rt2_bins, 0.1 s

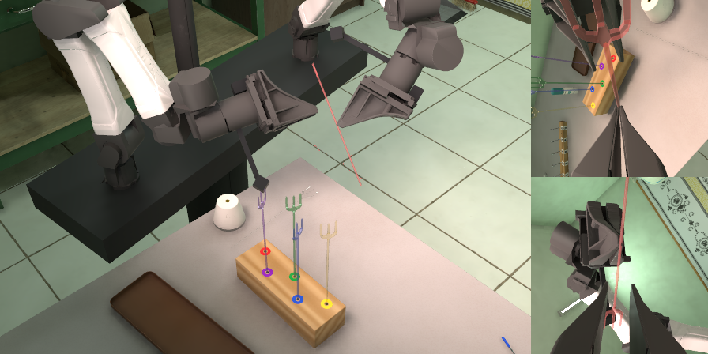R 370 -94 239, 50 85 16, -54 45 -71, 22. L 420 -65 226, -8 -71 -69, -39 66 -64, 1. Camera 892 -798 874, -50 55 -67, 76 65 -3

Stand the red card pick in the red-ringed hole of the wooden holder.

0 129 128 128 128 128 128 180 128 128 128 128 128 128 255
